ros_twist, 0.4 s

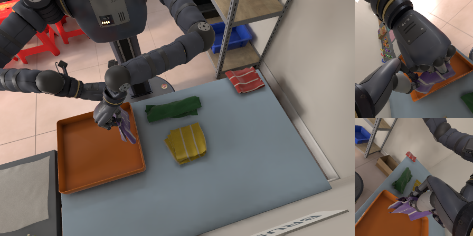R 430 -90 180, 11 16 -98, 0 99 16, 0, tips 13 34 125, 23 47 125, 4 47 126, -10 43 56, -22 42 51. L 523 -92 191, 12 15 -98, 0 99 16, 0, tips 15 -34 125, 25 -47 125, 8 -49 126, -10 -43 56, -22 -42 51. Base. Camera 900 44 847, -44 11 -89, 30 95 -3

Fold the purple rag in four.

right_twist: {linear: {x: 0.064, y: 0.070, z: 0.036}, angular: {x: -0.10, y: -0.29, z: -0.03}}
right_gripper: {position: 0.000}
right_thumb: {thumb_x: 0.000, thumb_y: 0.000, thumb_z: 0.000}
right_index: {index_x: 0.000, index_y: 0.000, index_z: 0.000}
right_middle: {middle_x: 0.000, middle_y: 0.000, middle_z: 0.000}
right_ring: {ring_x: 0.000, ring_y: 0.000, ring_z: 0.000}
right_little: {little_x: 0.000, little_y: 0.000, little_z: 0.000}
left_twist: {linear: {x: 0.057, y: 0.071, z: 0.062}, angular: {x: -0.10, y: -0.30, z: -0.02}}
left_gripper: {position: 0.000}
left_thumb: {thumb_x: 0.000, thumb_y: 0.000, thumb_z: 0.000}
left_index: {index_x: 0.000, index_y: 0.000, index_z: 0.000}
left_middle: {middle_x: 0.000, middle_y: 0.000, middle_z: 0.000}
left_ring: {ring_x: 0.000, ring_y: 0.000, ring_z: 0.000}
left_little: {little_x: 0.000, little_y: 0.000, little_z: 0.000}
cmd_vel: {linear: {x: 0.000, y: 0.000}, angular: {z: 0.000}}
